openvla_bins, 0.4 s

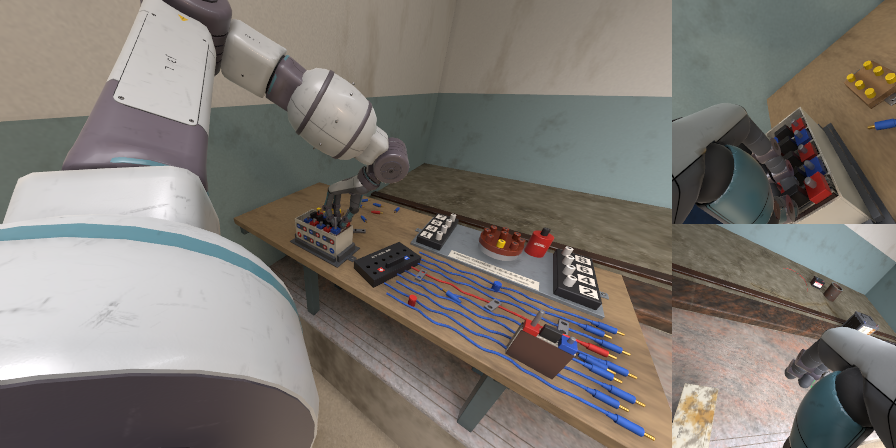R 678 155 9, 0 85 52, 94 -17 29, 119, tips 21 -14 152, 30 130 154, 6 130 155. L 12 -9 715, -16 87 46, 81 38 -45, 3, tips 21 -46 153, 32 -70 155, 8 -68 153. Base. Head 70 31. Camera 497, 0 -86 -52

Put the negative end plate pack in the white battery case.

128 128 128 128 128 128 255 128 128 128 128 128 128 128 128 128 128 134 132 128 128 128 0 127 128 128 128 128 128 128 128 128 128 128 128 128 128
